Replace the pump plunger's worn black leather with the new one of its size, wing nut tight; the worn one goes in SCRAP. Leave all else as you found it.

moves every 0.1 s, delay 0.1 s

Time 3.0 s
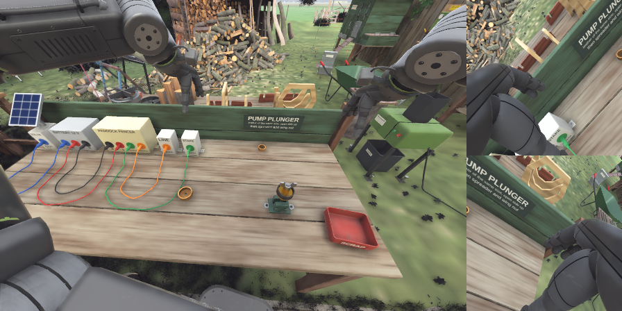C545 R575553334500600500525500597081t513490603i518589604m503590605r489590602l476588586e612513248 L471549355500600500475500403080t513510603i520411604m505410605r491462578l481459582e402513291

Ll500502478
Lr500500496l500500494
Ll501500498
Rr500498500 Ll500500498
Ri501500500m501500500r500479500l501492504 Ll500499498
Ri502500500r501454487l503466504
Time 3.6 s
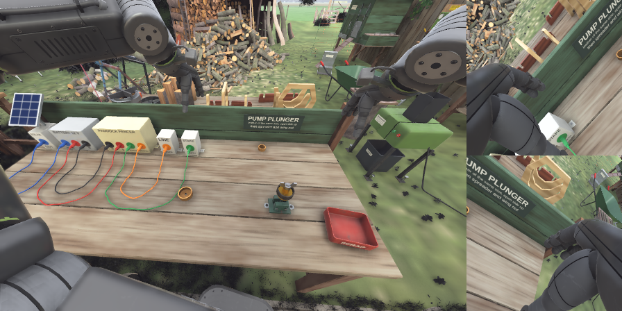C545 R575553334500600500525500597081t513490603i518589604m503590605r489588602l476588586e612513248 L471549355500600500475500403080t513511603i520411604m505410605r492467556l482468551e402513291

Rm502500500r502451465l506448486
Rr502469455l505457464
Rr501491470l503480464
Rr500499487
hold
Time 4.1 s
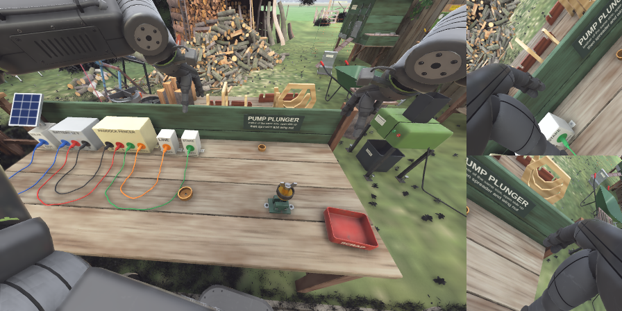C545 R575553334500600500525500597081t513489603i520589604m505590605r491534558l482532556e612513248 L471549355500600500475500403080t513511603i520411604m505410605r492467556l482467550e402513291

hold
R499504496499497501500r500500499l501500498
R498514491496490502500e510516500
R498527483494481504500e519532497
R500539474492472506500e528548490
R505546465494465507500e533560479
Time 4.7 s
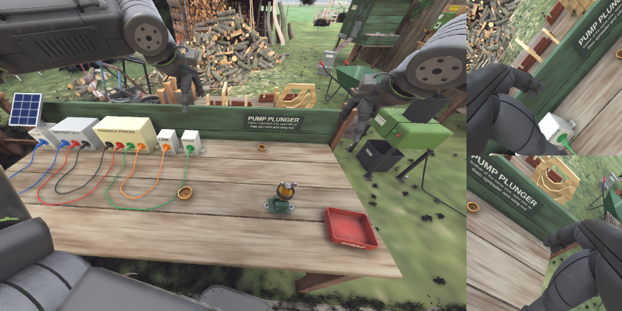C545 R574557332498600496516504599081t513489603i520589604m505590605r491534556l483532551e615517248 L472549355500600500475500403080t513511603i520411604m505410605r492467556l482467550e402513291

R511549456497460507500e533566467
R518547450501460506500e530567454
R524541447505462503500e523561446
R527534448508467500500e515546442
R526527452509473497500e509532443
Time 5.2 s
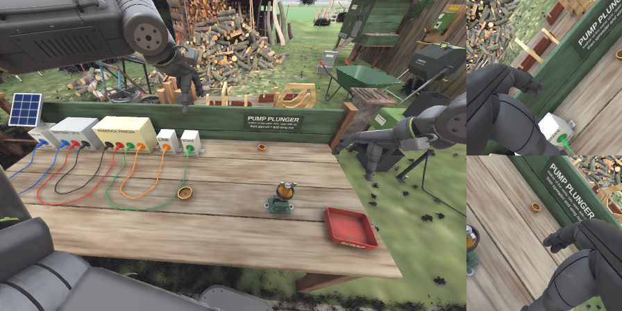C545 R578575316494599491465506594081t513489603i520589604m506590605r491534556l483532551e627542234 L471549355500600500475500403080t513511603i520411604m505410605r492467556l482467550e402513291

R521520461507479496500e504519454
R514512473505486496500e501510468
R508506485e501505484
hold
hold
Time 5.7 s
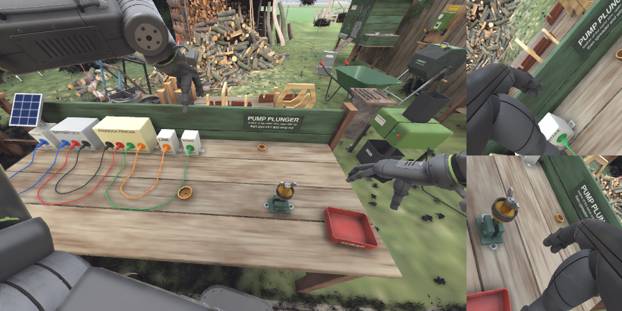C545 R587583302500600500441500580081t513489603i520589604m506590605r491534556l483532551e629551216 L472549356500600500475500403080t513511603i520411604m505410605r492467556l482467550e402513292

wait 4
R499499499
R499499498
hold
R499499498
hold
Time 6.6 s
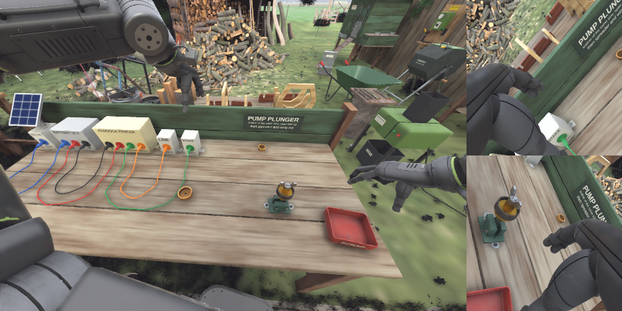C545 R587584301500600500440500580081t513489603i520589604m506590605r491534556l483532551e629551216 L472549356500600500475500403080t513511603i520411604m505410605r492467556l482467550e402513291

hold
L506503496500501500500t500495501i500508501m500505500
L514507492500502500500t500490501i500513501m500511500
L529515486500503500500t500489501i500513500m500512500
L541522480500505500500t500488500i500504500m500512500
L552528476500506500500t500495500i500504500m500505500e528489516
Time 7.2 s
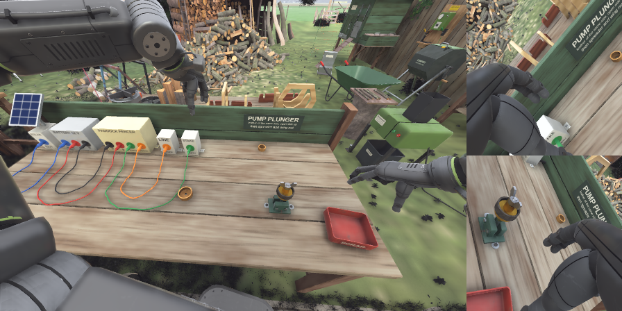C545 R587584301500600500440500580081t513489603i520589604m506590605r491534556l483532551e629551216 L477552353500600500473500404064t513500605i520425605m505422605r492467556l482467550e404513293

L557530473500507499500t500496500m500504500e535487517
L559531472500507499500t500492500i500506500m500503500r500500499l500500499
L560532471500507499500t500498500i500501500m500501500r500499500l501500500
L560532471500507500500
L560533471500507499500e553494521
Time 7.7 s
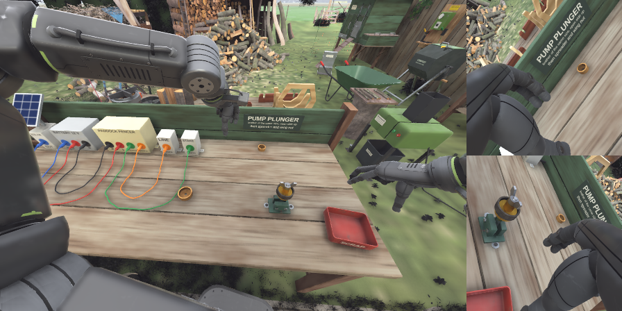C545 R587584301500600500440500580081t513489603i520589604m506590605r491534556l483532551e629551216 L500564343500600500464500407051t513492605i520429605m505428605r492466555l482467550e417508299

L560532472500508499500e557496519
R499499499 L560532472500508499500e559500517
L560532472500508499500e561504515
L559532472500507499500
L558531472500507499500
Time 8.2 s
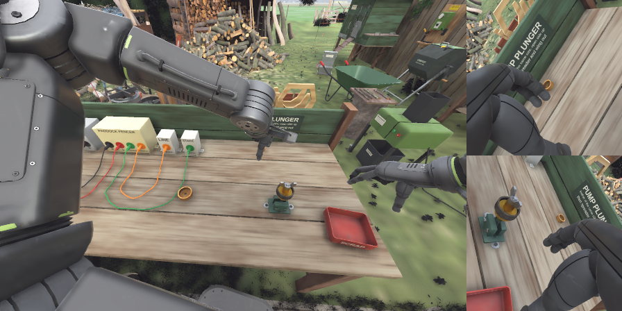C545 R587584301500600500440500580081t513489603i520589604m506590605r491534556l483532551e629551215 L524578332499600500455500411053t513493605i520428605m505427605r492466556l483467550e440507307

L554529474500506499500
L544523479500506499500e548513504
L532517484
L518509491
hold
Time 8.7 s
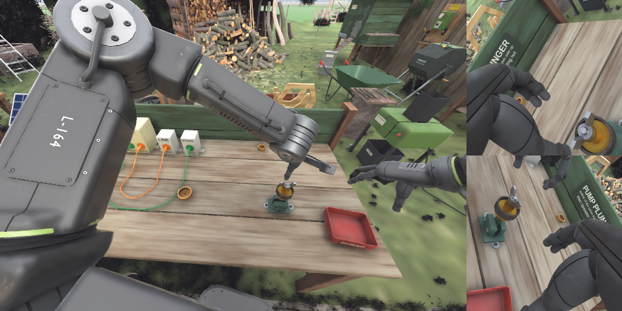C545 R587583301500600500440500580081t513489603i520589604m506590605r491534556l483532551e628551216 L543588323499600500448500415053t513493605i520428605m505427605r492466556l483467550e461511310

hold
hold
hold
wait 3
L497499499
hold
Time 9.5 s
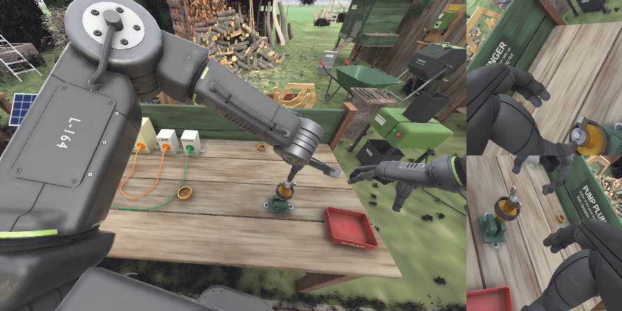C545 R587583301500600500440500580081t513489603i520589604m506590605r491534556l483532551e629551216 L545588323500600500448500415053t513493605i520428605m505427605r492466556l483467550e464512310

hold
hold
hold
L500504505e499510507
L501509513e498520512
L503518524
